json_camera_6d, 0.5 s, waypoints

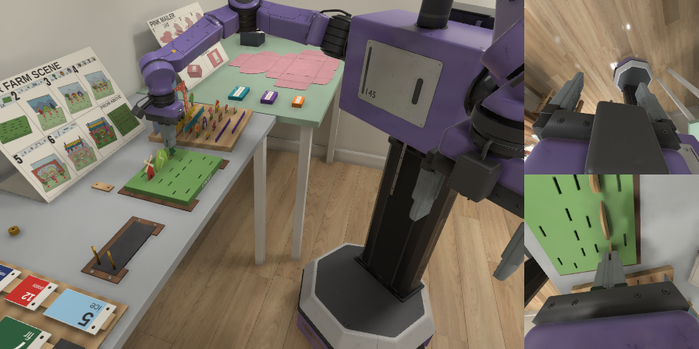R -264 -94 1008, 0 80 60, -94 -20 26, 3. L 224 68 396, 0 81 59, -55 -50 67, 94. Base. Camera 595, 0 -81 -59
{"right": {"position": [-0.264, -0.094, 1.008], "rotation": [-0.331, 0.561, -0.758, -0.944, -0.199, 0.265], "gripper": 0.003}, "left": {"position": [0.224, 0.068, 0.396], "rotation": [-0.838, 0.322, -0.441, -0.546, -0.498, 0.674], "gripper": 0.094}, "base": [0.000, 0.000, 0.000]}

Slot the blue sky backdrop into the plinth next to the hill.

{"right": {"position": [-0.265, -0.098, 1.005], "rotation": [-0.328, 0.562, -0.759, -0.945, -0.197, 0.262], "gripper": 0.016}, "left": {"position": [0.224, 0.068, 0.396], "rotation": [-0.838, 0.322, -0.441, -0.546, -0.497, 0.674], "gripper": 0.094}, "base": [0.000, 0.000, 0.000]}
